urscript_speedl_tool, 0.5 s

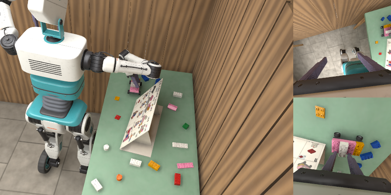R 85 1364 1378, 40 91 -3, 8 0 100, 44. L -483 987 1405, 0 100 0, 98 0 -18, 128. Base. Camera 2182, 8 74 67, 99 -11 0

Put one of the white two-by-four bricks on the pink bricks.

speedl(in_tool([-0.157, -0.003, 0.022, 0.30, 0.34, 0.87]), a=5) # right
rq_move(91) # right
speedl(in_tool([0.000, 0.000, 0.000, 0.00, 0.00, 0.00]), a=5) # left
rq_move(0) # left
set_base([0.000, 0.000, 0.000])
